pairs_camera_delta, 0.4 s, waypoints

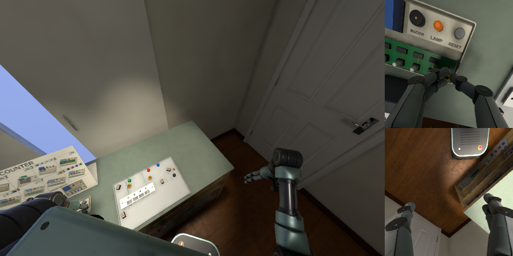R 346 274 640, 0 70 72, -97 -17 16, 126, tips 0 -75 146, 12 74 147, -12 74 147. L -601 471 693, -2 71 70, 73 -46 50, 1, tips 0 9 145, 12 -7 146, -12 -9 147. Base. Head 14 46. Camera 1664, 0 -69 -72

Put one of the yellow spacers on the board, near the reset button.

R: position x=+0 y=+0 z=+0 | L: position x=+0 y=+4 z=+5 rotation rx=+0.4 ry=+0.1 rz=+0.0 grip=-1 thumb thumb_x=+0 thumb_y=-8 thumb_z=-3 index index_x=+0 index_y=+4 index_z=-2 middle middle_x=+0 middle_y=+9 middle_z=-4 | base forward=+0 left=+0 turn_left=+0.0
